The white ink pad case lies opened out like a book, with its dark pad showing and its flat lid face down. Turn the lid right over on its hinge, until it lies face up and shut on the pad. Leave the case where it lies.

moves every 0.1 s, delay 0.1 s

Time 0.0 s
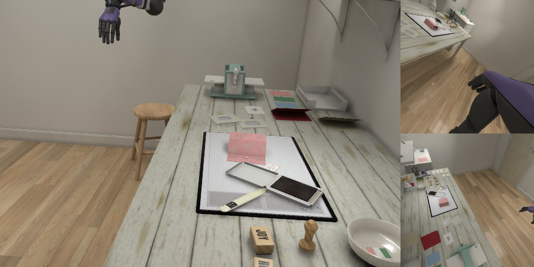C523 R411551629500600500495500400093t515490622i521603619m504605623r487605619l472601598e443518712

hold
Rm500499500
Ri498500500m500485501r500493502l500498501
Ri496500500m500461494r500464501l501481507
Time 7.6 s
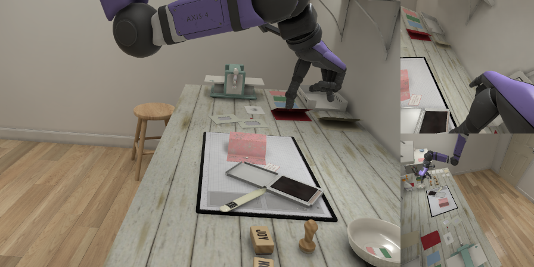C523 R563551424499600500590501544065t515490622i516603619m506536587r491532578l482532571e474518415

B461436567
B458440566
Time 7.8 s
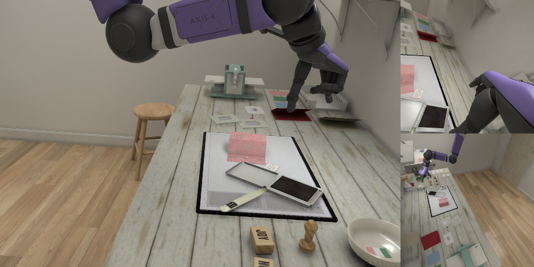C523 R561551419500600500585501552065t515490622i516603619m506536587r491532578l482532571e474518402

B457443565
B456447563
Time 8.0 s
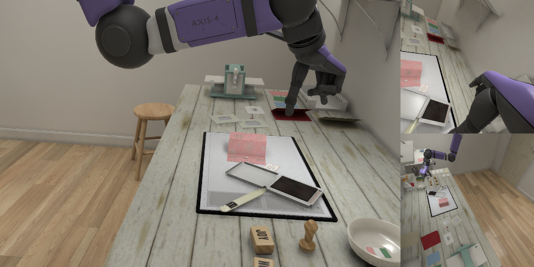C523 R558551415500600500580501560065t515490622i516603619m506536587r491532578l482532571e474518390

B456452561
B457457559
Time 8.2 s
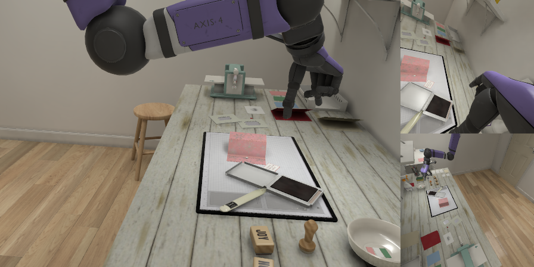C523 R555551412500600500574501567065t515490622i516603619m506536587r491532578l482532571e473518378

B458462556
B459467553
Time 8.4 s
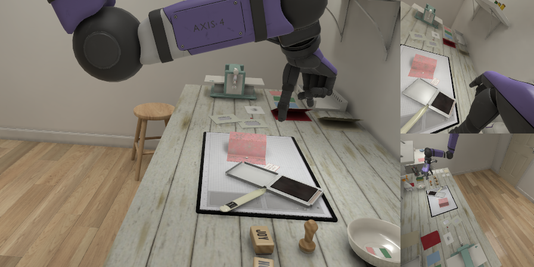C523 R551551409500600500568501573065t515490622i516603619m506536587r491532578l482532571e472518368

B462471549
B465475545
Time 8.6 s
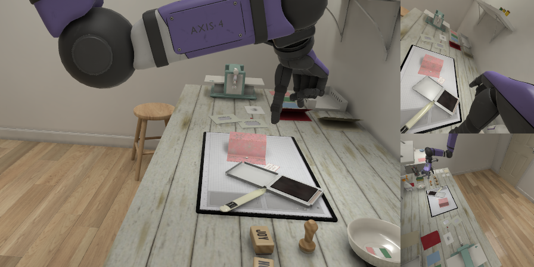C523 R545552406500600500561501579065t515490622i516603619m506536587r491532578l482532571e471518356

B467479541
B470482537
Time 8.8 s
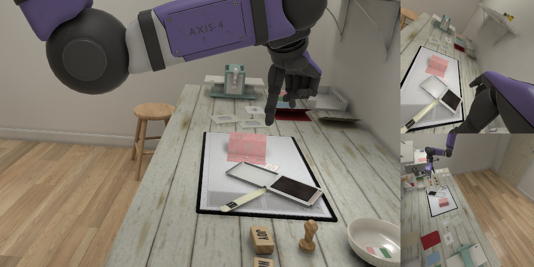C523 R542551404500600500557501582065t515490622i516603619m506536587r491532578l482532571e470518352

B474485533
B478488528
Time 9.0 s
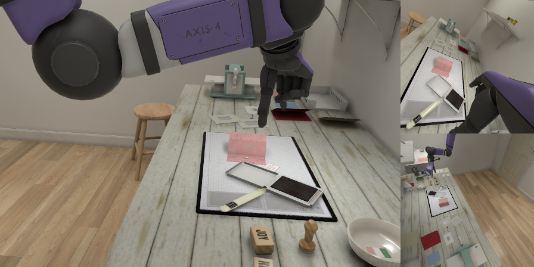C523 R538551403500600500553501585065t515490622i516603619m506536587r491532578l482532571e469518347

B482490523
B485493519
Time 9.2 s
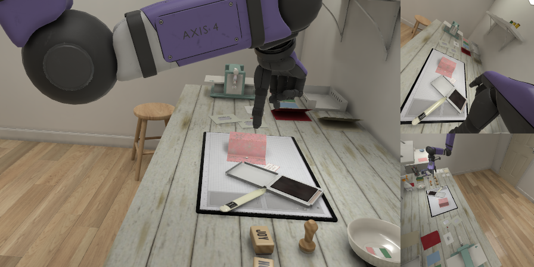C523 R535551402500600500549501587065t515490622i516603619m506536587r491532578l482532571e469518342

B489496514
B493497509
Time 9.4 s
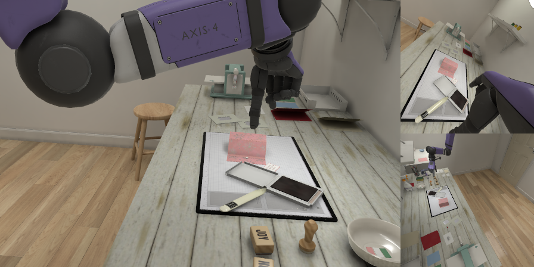C523 R533551401500600500547500588065t515490622i516603619m506536587r491532578l482532571e468518340

hold
hold
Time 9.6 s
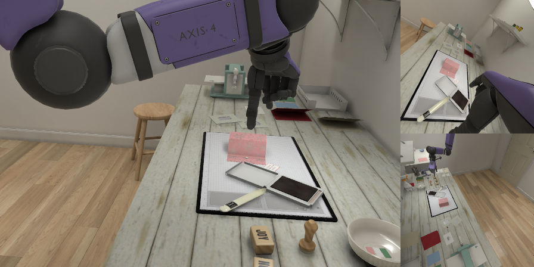C523 R532551401500600500546500589065t515490622i516603619m506536587r491532578l482532571e468518338

hold
hold
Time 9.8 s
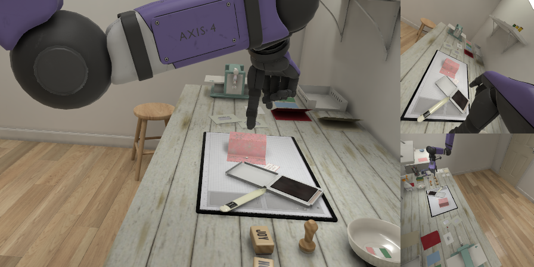C523 R532551401500600500546500589065t515490622i516603619m506536587r491532578l482532571e468518338

hold
R500501500
R500506500e500506500
R500513500e500513500
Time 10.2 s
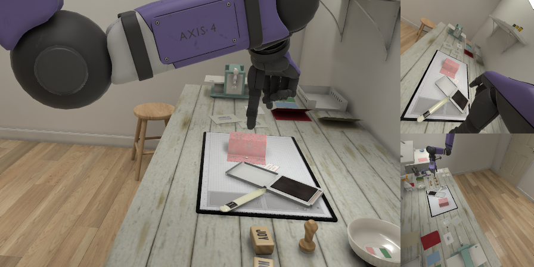C523 R532552401500600500546500589065t515490622i516603619m506536587r491532578l482532571e468518338

R500519500e500519500
R500524500e497522499
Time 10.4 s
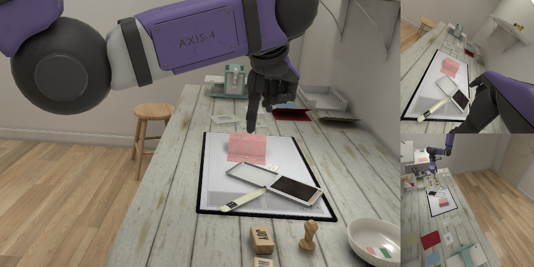C523 R532555401500600500546500589065t515490622i516603619m506536587r491532578l482532571e468522338

R500526500e496523499
R499525500e497523499
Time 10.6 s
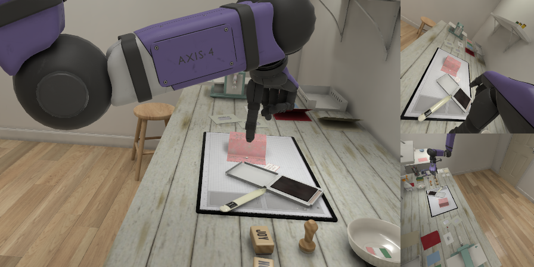C523 R533559401500600500546500589065t515490622i516603619m506536587r491532578l482532571e467525338

R501522500e499522500
R500521500e500522500
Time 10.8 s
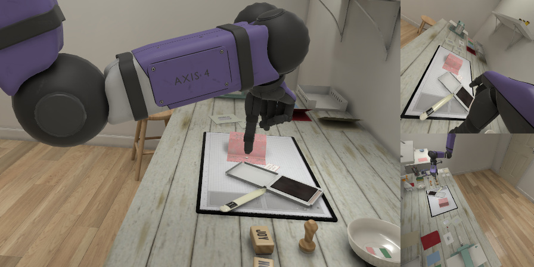C523 R532565401500600500546501589065t515490622i516603619m506536587r491532578l482532571e467529338

R500521500e500522500
R500521500e500522500
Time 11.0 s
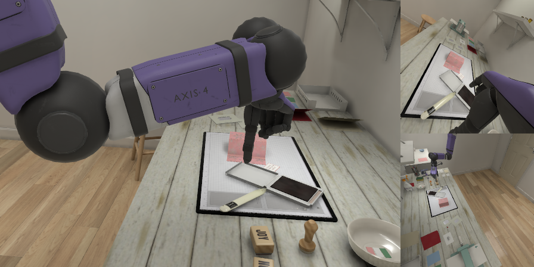C523 R532569401500600500546500589065t515490622i516603619m506536587r491532578l482532571e467534338

R500521500e501521500
R500520500e501521500
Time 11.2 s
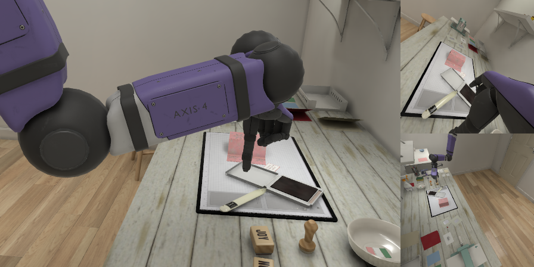C523 R532574401500600500546500589065t515490622i516603619m506536587r491532578l482532571e467538338

R500521500e500521500
R500521500e500521500
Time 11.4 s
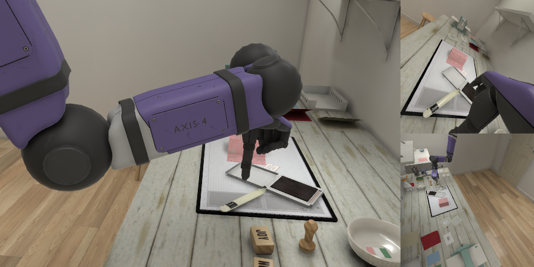C523 R532578401500600500546500589065t515490622i516603619m506536587r491532578l482532571e467543338

R500521500e500521500
R500520500e501521500
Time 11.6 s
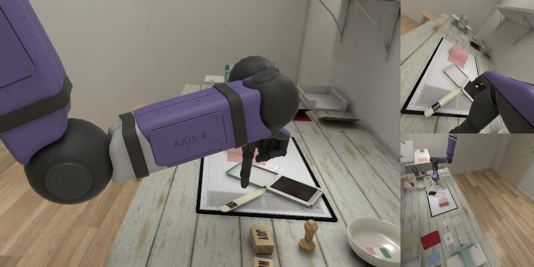C523 R532582401500600500546500589065t515490622i516603619m506536587r491532578l482532571e467547338

R500517500e503520501
R500512500e505516501
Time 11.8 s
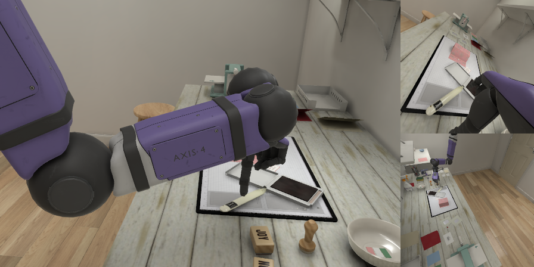C523 R532587401500600500546500589065t515490622i516603619m506536587r491532578l482532571e467552338

hold
hold
